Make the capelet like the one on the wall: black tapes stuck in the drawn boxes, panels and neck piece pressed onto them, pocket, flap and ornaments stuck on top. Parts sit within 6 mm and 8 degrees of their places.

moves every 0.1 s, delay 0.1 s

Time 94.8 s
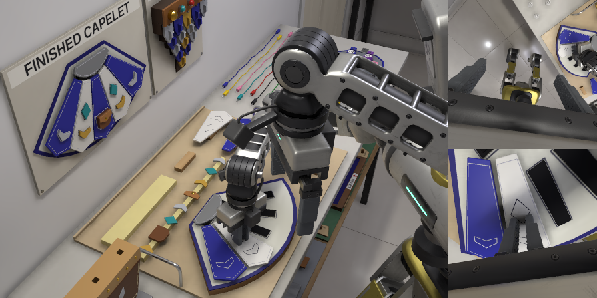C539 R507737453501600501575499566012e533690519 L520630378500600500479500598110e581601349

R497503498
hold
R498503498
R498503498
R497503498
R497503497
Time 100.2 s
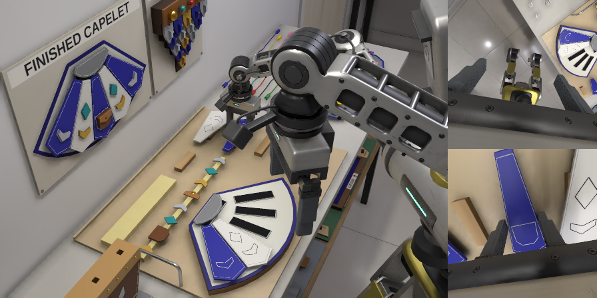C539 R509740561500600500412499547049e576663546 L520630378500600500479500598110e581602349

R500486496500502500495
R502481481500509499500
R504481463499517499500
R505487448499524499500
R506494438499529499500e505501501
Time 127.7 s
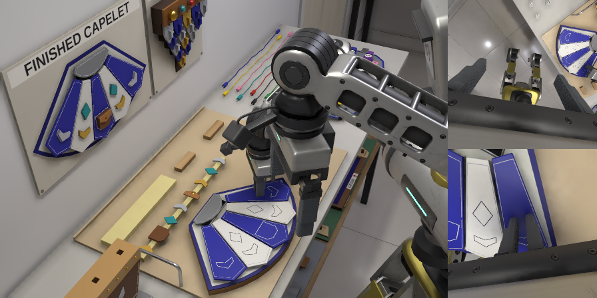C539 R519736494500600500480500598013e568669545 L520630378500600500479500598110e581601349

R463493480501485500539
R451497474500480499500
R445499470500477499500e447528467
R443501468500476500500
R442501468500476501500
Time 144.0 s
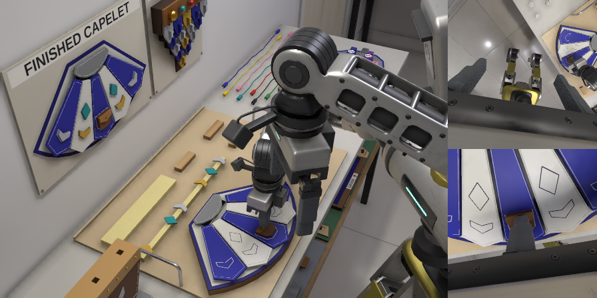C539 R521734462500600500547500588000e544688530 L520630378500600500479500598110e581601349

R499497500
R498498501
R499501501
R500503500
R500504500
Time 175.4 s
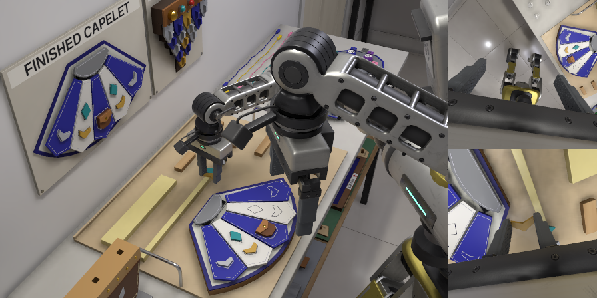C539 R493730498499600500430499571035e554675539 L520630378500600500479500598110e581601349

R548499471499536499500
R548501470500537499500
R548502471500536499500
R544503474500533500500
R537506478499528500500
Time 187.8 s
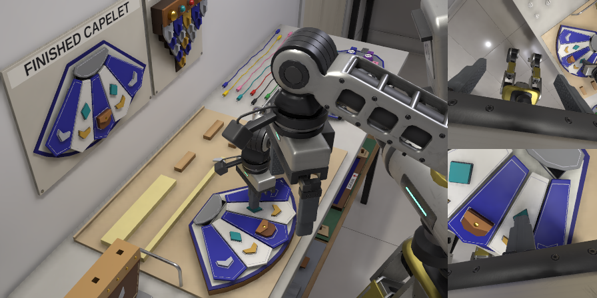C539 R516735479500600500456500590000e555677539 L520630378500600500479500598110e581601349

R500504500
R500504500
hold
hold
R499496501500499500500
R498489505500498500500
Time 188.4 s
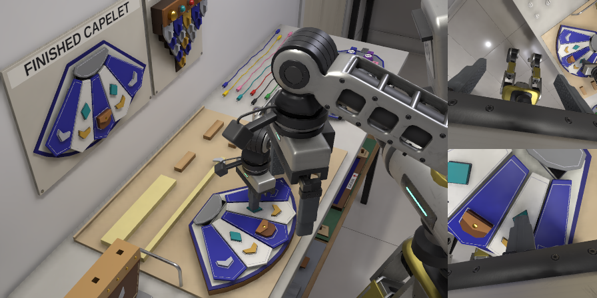C539 R516736479500600500456500590000e555677539 L520630378500600500479500598110e581601349

R491485520500493500500
R483486537500486500540
R477492551500481500540
R473497559500479500539
R472499562500477500500
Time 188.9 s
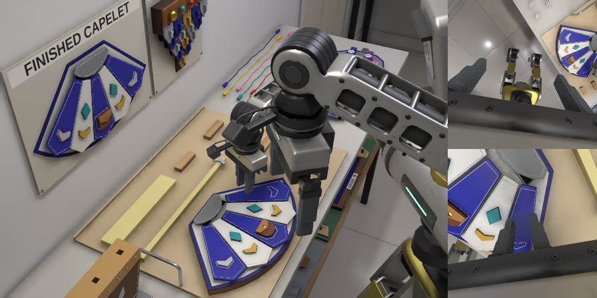C539 R508730497500600500437500577048e564671543 L520630378500600500479500598110e581601349

R473501560500477500500
R476505555501479500500
R479509546501482500500
R486512529500488501500
R493512514500494501500
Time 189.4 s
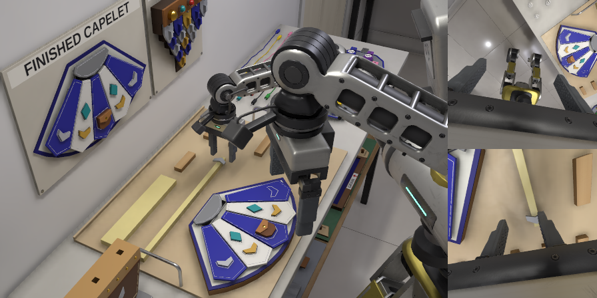C539 R495732526500600500413501549048e564671544 L520630378500600500479500598110e581601349

R498508505
hold
hold
hold
hold
R500505500
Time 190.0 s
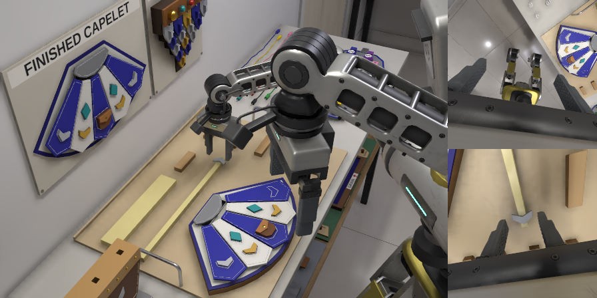C539 R494735528500600500411500546048e564671544 L520630378500600500479500598110e581601349

R500511500
R500513499
R500511499
R500507500
R500503500500501500500
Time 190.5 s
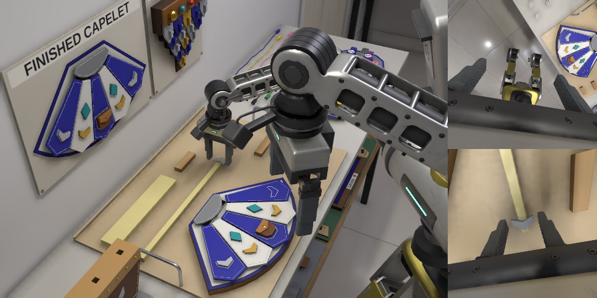C539 R494740528500600500411500546048e563672543 L520630378500600500479500598110e581601349

R500501500
R500500500500500500478
hold
hold
hold
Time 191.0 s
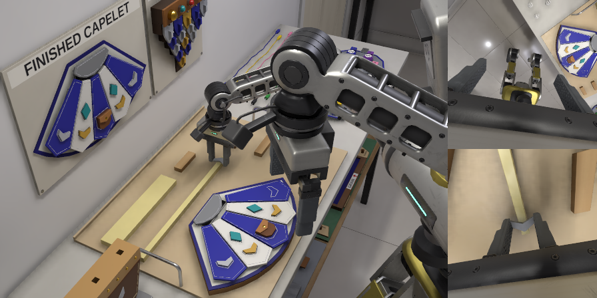C539 R494741528500600500412500547035e563672543 L520630378500600500479500598110e581601349

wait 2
R500493500
R502485498500501500500
R510477490500508500500
R521475480500516500500
R532481468500524499500
R541490459500530499500
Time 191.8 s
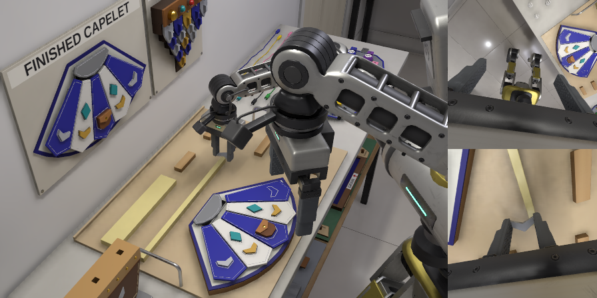C539 R500731522499600500421499561035e569667545 L520630378500600500479500598110e581601349

R544497456500533500500e518491505
R544501456499533500500
R540503460499530500500
R535506466499525499500
R523508477499517499500
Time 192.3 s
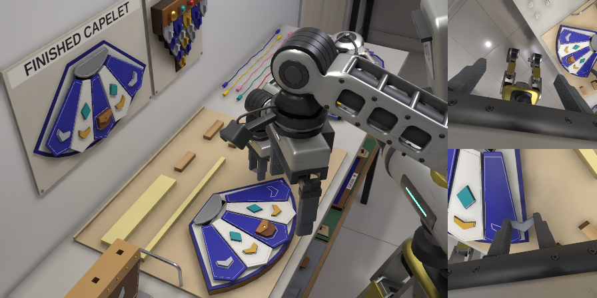C539 R523730499499600500467499594035e576663546 L520630378500600500479500598110e581602349

R512508488500510499500
R505506495500505500500
hold
R500500500
hold
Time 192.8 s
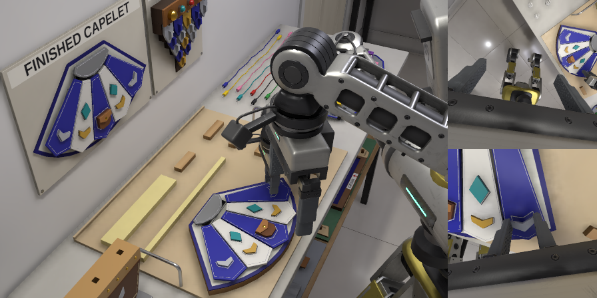C539 R528733494500600500480500598035e575664546 L520630378500600500479500598110e581602349

hold
R500504500
R499507500
R499507500
R500506500
R500504500
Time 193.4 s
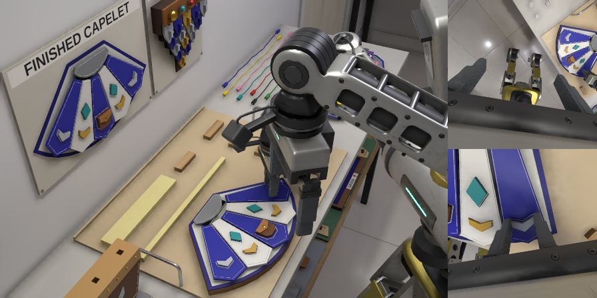C539 R527736494500600500480500598035e575664546 L520630378500600500479500598110e581602349

R500502500500500500510
R500501500500500500509
hold
hold
R500499500
R499497500
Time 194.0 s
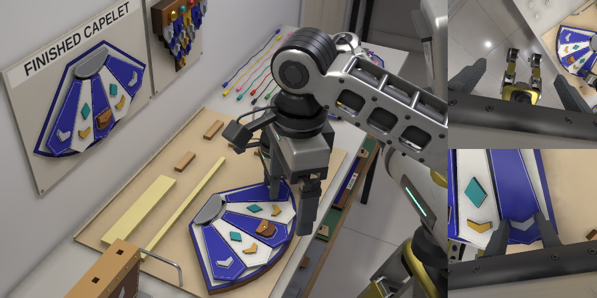C539 R527736494500600500480500598044e574664546 L520630378500600500479500598110e581602349

R498495499
R498496499500500499500
R499499500
hold
hold
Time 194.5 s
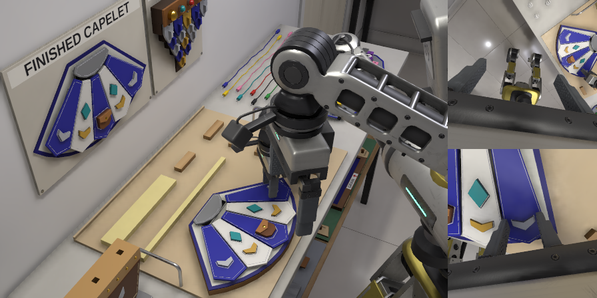C539 R527735494501600500480500598044e574665546 L520630378500600500479500598110e581602349

R500500500500500500460
R500500500500500500460
R500500500500500500461
hold
hold
R500502500
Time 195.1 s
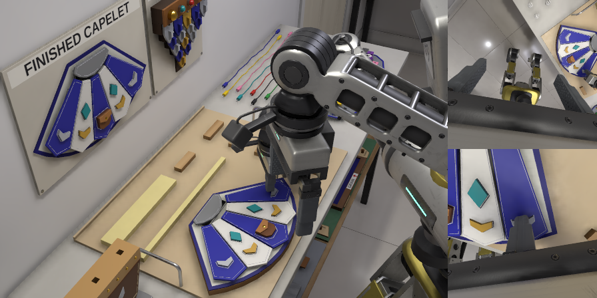C539 R527735494501600500480500598000e574665546 L520630378500600500479500598110e581602349

R500503500
R500504500
R500503500
R500499500
R500496500
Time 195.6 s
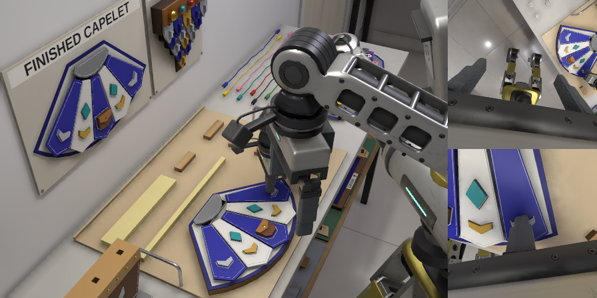C539 R527736494500600500480500598000e574665546 L520630378500600500479500598110e581601349

R501496500
hold
R501501500
R501504500
R500504500
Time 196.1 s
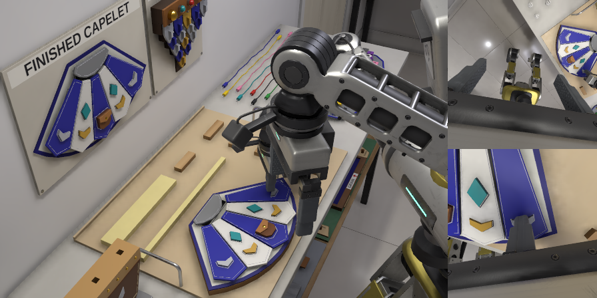C539 R527735494500600500480500598000e574664546 L520630378500600500479500598110e581602349

R500504500
hold
hold
hold
R500495500
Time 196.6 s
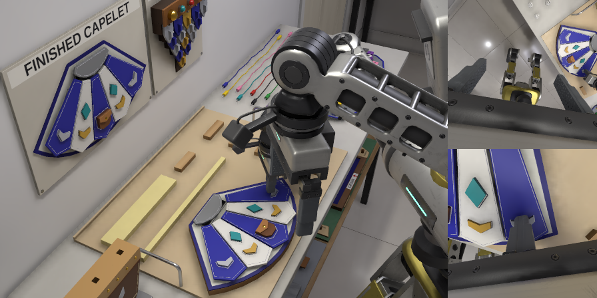C539 R527736494500600500480500598000e574665546 L520630378500600500479500598110e581601349

R500486500
R499471499
R498457498500500500540
R491449492500500500540
R483450484500500500540
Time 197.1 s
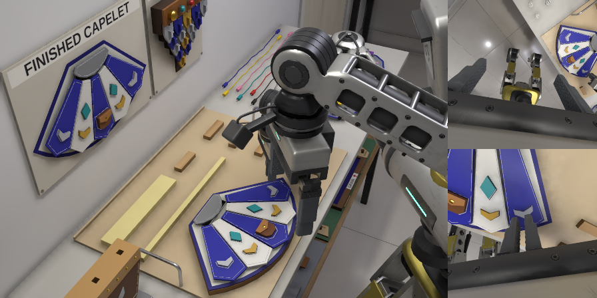C539 R525718492500600500480500598039e574664546 L520630378500600500479500598110e581602349

R475467475500500500540
R470486471500500500540e447520481
R475497476500500500522e459514481
R484499485e477507489
R494500493
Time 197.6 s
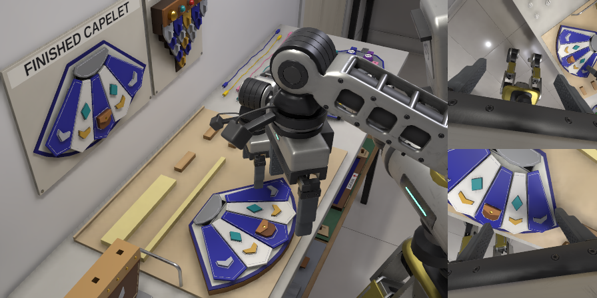C539 R513709481500600500480500598100e552673538 L520630377500600500479500598110e581601349

R498500498500500500500
hold
hold
hold
hold
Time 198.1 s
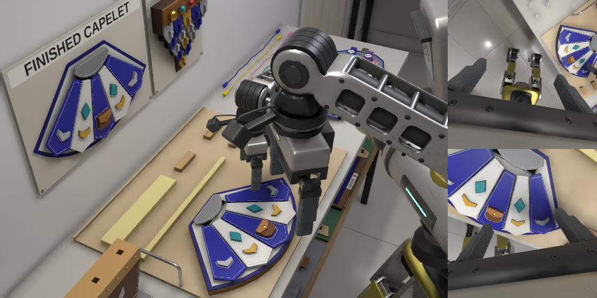C539 R512709480500600500480500598100e551673538 L520630378500600500479500598110e581602349

hold
hold
hold
hold
hold
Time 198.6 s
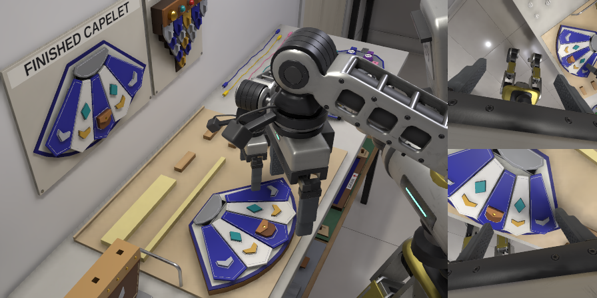C539 R513709480500600500480500598100e551673538 L520630378500600500479500598110e581602349

done
